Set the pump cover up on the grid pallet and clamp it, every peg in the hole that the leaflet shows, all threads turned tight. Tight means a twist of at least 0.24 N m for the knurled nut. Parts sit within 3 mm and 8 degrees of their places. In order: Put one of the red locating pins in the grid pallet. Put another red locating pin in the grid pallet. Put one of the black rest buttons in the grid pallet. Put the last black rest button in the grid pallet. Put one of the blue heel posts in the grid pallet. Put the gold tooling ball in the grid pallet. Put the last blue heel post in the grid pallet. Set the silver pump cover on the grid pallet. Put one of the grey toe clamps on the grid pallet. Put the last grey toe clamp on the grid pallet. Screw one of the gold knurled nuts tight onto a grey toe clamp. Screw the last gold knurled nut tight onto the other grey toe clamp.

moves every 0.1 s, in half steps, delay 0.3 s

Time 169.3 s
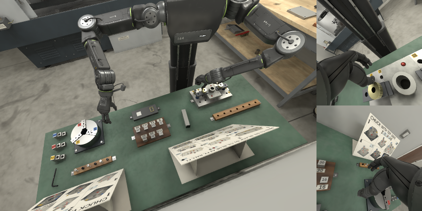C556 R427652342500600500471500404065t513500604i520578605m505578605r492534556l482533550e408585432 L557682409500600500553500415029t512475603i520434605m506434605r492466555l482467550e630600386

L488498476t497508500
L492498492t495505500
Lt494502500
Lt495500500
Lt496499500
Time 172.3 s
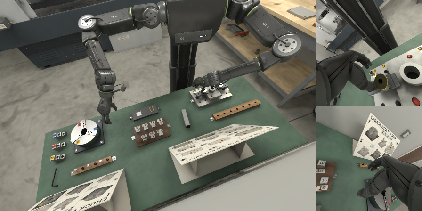C556 R427652341500600500471500404065t513500604i520578605m505578605r492534556l482533550e408585432 L552682405500600500553500415047t505493604i520434605m506434605r492466555l482467550e625601384

L543502483t514504502
L531504468t510510502
L510504458t504512502
L488502462t500509501
L472500472t497506500
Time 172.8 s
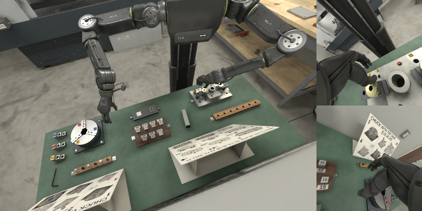C556 R428652342500600500471500404065t513500604i520578605m505578605r492534556l482533550e408586432 L559682408500600500553500415032t517478604i520434605m506434605r492466555l482467550e631599387

L464498486t495503500
L462498505t494500500e462502479
L466500523t495497500e469502483
L479500538t496495499e481504490
L495500547t499494499e498502499
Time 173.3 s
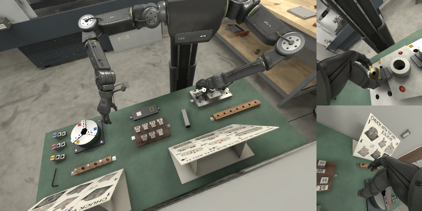C556 R427652341500600500471500404065t513500604i520578605m505578605r492534556l482533550e408585432 L555683400500600500553500415046t517493605i520434605m506434605r492466555l482467550e629600385

L515498546t501493499
L534498537t504493500
L546500520t508495501
L551502500t510500501
L544502479t510505502
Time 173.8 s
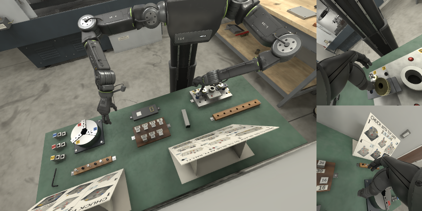C556 R427652341500600500471500404065t513500604i520578605m505578605r492534556l482533550e408585432 L552683407500600500553500415040t505487603i520434605m506434605r492466555l482467550e625600383

L532502463t507510502
L509502454t503512501
L489500457t500509500
L470500470t498506500e470500480
L460500487t496501500
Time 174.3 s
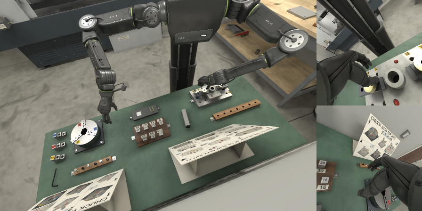C556 R428652341500600500471500404065t513500604i520578605m505578605r492534556l482533550e408586432 L561683405500600500553500415038t517484605i520434605m506434605r492466555l482467550e632599387

L459498508t496498500
L465498525t496496500
L480498538t498495500
L497500546t500494500
L517500543t502494500
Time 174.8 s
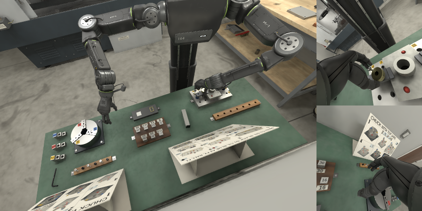C556 R427652341500600500471500404065t513500604i520578605m505578605r492534556l482533550e408585432 L553683401500600500553500415045t513492605i520434605m506434605r492466555l482467550e626600384

L534500537t504495500
L544500520e535488516
L550500502t510500501
L544502479t509506501
L532502463t508510501
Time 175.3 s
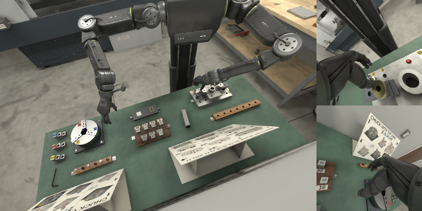C556 R427652341500600500471500404065t513500604i520578605m505578605r492534556l482533550e408585432 L554683409500600500553500415036t506482604i520434605m506434605r492466555l482467550e626600384

L509502454t504512501
L489500457t500510501
L471500472t498505500
L460498487t496500500
L459498508t496498500e464504480
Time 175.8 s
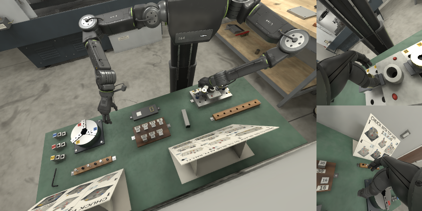C556 R428652341500600500471500404065t513500604i520578605m505578605r492534556l482533550e408586431 L560683403500600500553500415041t518487604i520434605m506434605r492466555l482467550e632598387

L465498523t496495500e469502483
L480498538t497494500e479500489
L497500546t499494500
L517500543t501495500
L532500537t505495500
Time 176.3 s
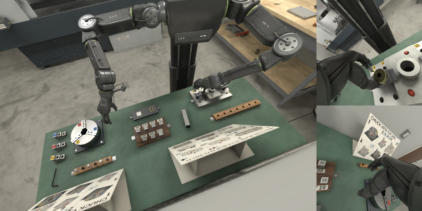C556 R427652341500600500471500404065t513500604i520578605m505578605r492534556l482533550e408585432 L552683402500600500553500415045t511491605i520434605m506434605r492466555l482467550e625600383

L546500520t508498500
L552500502t511501501
L547502480t512506501
L535504465t511512502
L509502454t504513501
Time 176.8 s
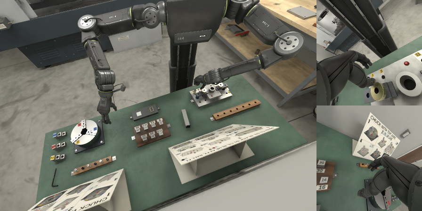C556 R427652341500600500471500404065t513500604i520578605m505578605r492534556l482533550e408585432 L555682409500600500553500415031t506477603i520434605m506434605r492466555l482467550e627599384

L491500457t499507501e485500491
L490498467t496502500e487496491
L499498480t495499500
L506500490
L507500496
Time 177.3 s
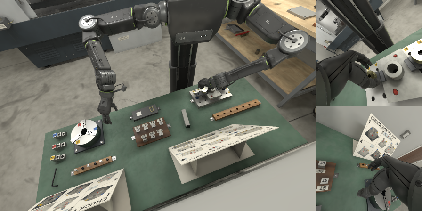C556 R428652341500600500471500404065t513500604i520578605m505578605r492534556l482533550e409586432 L559683401500600500553500415043t517489605i520434605m506434605r492466555l482467550e631598386

hold
hold
hold
L501502504t500497500i500503500m500503500
L501504504t500495500i500505500m500505500
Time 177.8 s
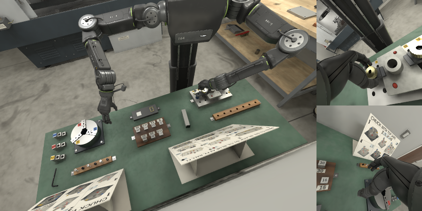C556 R428652341500600500471500404065t513500604i520578605m505578605r492534556l482533550e408585432 L560683399500600500553500415041t513488605i520434605m506434605r492466555l482467550e630598386

Lt500495500i500505500m500505500
Lt500495500i500505500m500505500
Lt500496500i500505500m500505500
L500500502500502500500t500496500i500505500m500505500
L502500501500516500500t499500500i500501500m500501500
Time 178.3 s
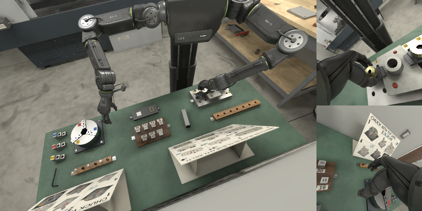C556 R427652341500600500471500404065t513500604i520578605m505578605r492534556l482533550e408585432 L560683399500600500553500415032t513483605i520439605m506439605r492466555l482467550e630598386

L502500501498530500500t500488497i499505498m500505498r500500499l500500499
L502500501498540500500t502477493i498511497m499510496r500500497l500500498
L502500501500544500500t503469488i498515495m499515494
L503498503500546500500t502471489l500500498e460498479
L501498504500546500500t500471489i499517495m500515494r500500498l500500498
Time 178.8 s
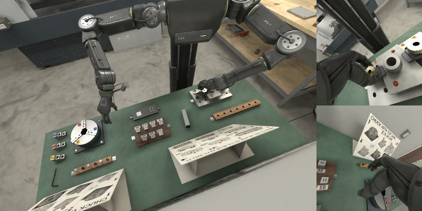C556 R427652341500600500471500404065t513500604i520578605m505578605r492534556l482533550e408585432 L560683399500600500544500410026t513480604i520442605m505442605r492466555l482467549e628599385

L503498503500546500500r500500498
L503500503500548500500t498471488i498516495r500500498l501499498
L502500501500548500500
L502500501500546500500r500500498l500500498e456496482
L502498501500546500500
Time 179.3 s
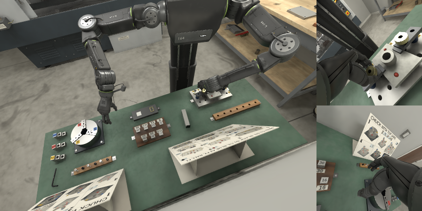C556 R427652341500600500471500404065t513500604i520578605m505578605r492534556l482533550e408585432 L559683399500600500511500401024t516479604i520443605m504443605r492466551l482467546e621599381

L502498501500546500500
L502500501500548500500t496471488r499499498l500499499
L502500501498546500500
L502498501498536500500
L502498501500526500500
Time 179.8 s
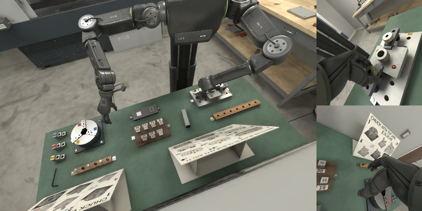C556 R427652341500600500471500404065t513500604i520578605m505578605r492534556l482533550e408585432 L560683399500600500476500403024t516479604i519442605m504443605r492466549l482466544e613598377

L502500501500520500500
L502500501500518500500t494471488r500499499l500499499
L502498501500516500500
L502498501500516500500e480492495
L502500501500516500500
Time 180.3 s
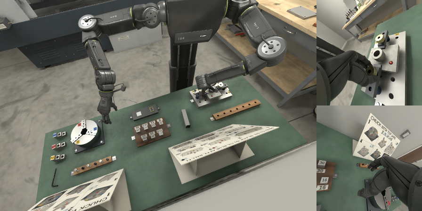C556 R427652341500600500471500404065t513500604i520578605m505578605r492534556l482533550e408586432 L560683399500600500455500411024t516479604i519442605m504443605r491465547l482465543e607598376

L502500501498516500500t493471488i500516495r500499500
L502498501498518500500
L502498501500518500500
L502498501500518500500
L500500502500516500500t492471488i498515495
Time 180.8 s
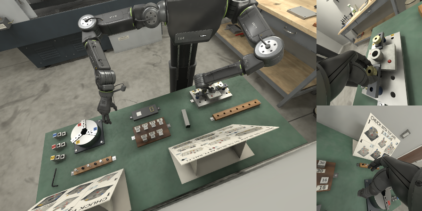C556 R427652341500600500471500404065t513500604i520578605m505578605r492534556l482533550e408585432 L560683399500600500445500416024t516479604i520442605m504443605r491464547l482464542e604597375

L501500504500516500500
L501498504500518500500e478492495
L501498504500518500500
L499498504500518500500e474486494
L499498504500518500500e472484495
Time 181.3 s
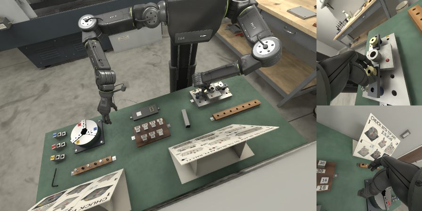C556 R428652341500600500471500404065t513500604i520578605m505578605r492534556l482533550e408585432 L560683399500600500435500424023t515479604i521444605m504443605r491464547l482464542e601597374

L501500504500518500500t490471488i497513496
L501500504500528500500
L503498503500536500500t497472489i497515496e466488496
L503498503498544500500
L504500501498546500500t502474490i497517495
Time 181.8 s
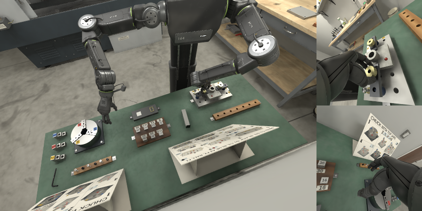C556 R427652341500600500471500404065t513500604i520578605m505578605r492534556l482533550e408585432 L559684399500600500427500432023t509478604i521443605m504443605r491464547l482464542e597594373

L504500499498538500500t507476491i497517494
L503498495500528500500t512482494i497517494e473486498
L502498493500520500500t515481493i498515495
L502498491500516500500
L502498491498514500500
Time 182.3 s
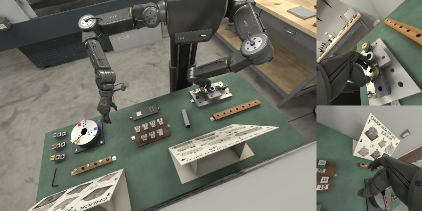C556 R427652342500600500471500404065t513500604i520578605m505578605r492534556l482533550e408586432 L560684400500600500410500456010t499468600i520444605m504449603r491464547l482464542e590593373

L504498491498514500500e498502500
hold
hold
hold
L503492489m500506496
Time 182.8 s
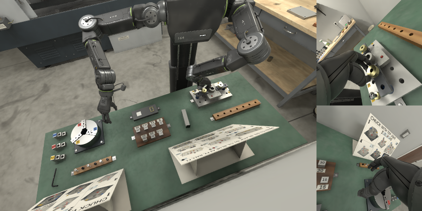C556 R427652342500600500471500404065t513500604i520578605m505578605r492534556l482533550e408586431 L559683401500600500405500467010t502469601i521443605m504450603r491464547l482464542e586591373

L503484489t512490497i498509497m500501498r500500501l501501502
L503474489t510506502i499498499m501491501r500502505
L503466489t510518504i500491500m501484502r500502506l501503505
L502466491t510518503i500490500m501485502r500501504l501502505e503468497
L503474497500500500500t510514501m501490501l500501504e496472499
L501482504t503505500i499497500m500497500r500500502e491474498
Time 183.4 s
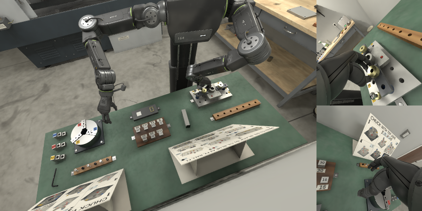C556 R427652342500600500471500404065t513500604i520578605m505578605r492534556l482533550e408586431 L559682400500600500405500469015t502472601i520442605m504447603r492464549l482465544e587591373

L501488506l500500501
Lt499499500i500501500m500501500r500500502l500500501
Lt499499500
hold
Lr500501501
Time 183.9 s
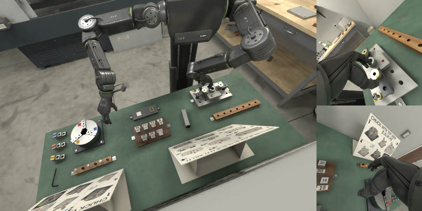C556 R428652341500600500471500404065t513500604i520578605m505578605r492534556l482533550e408585432 L560677399500600500405500469045t514490604i520432605m505432605r492466554l482467549e586585372

hold
hold
L501498504500486500500e500494500
L501498504500470500500
L502498501500458502500
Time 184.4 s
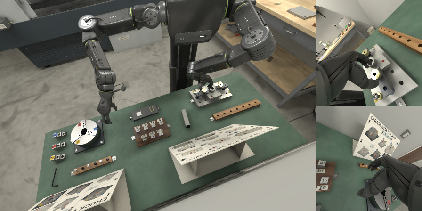C556 R427652341500600500471500404065t513500604i520578605m505578605r492534556l482533550e408586432 L560677399500600500405500469044t513489604i520433605m506433605r492466556l482467550e586585372

L502500501500454502500
L502500501500454500500e533504500
L502500501500454500500
L503500503500454500500
L503500503500454500500
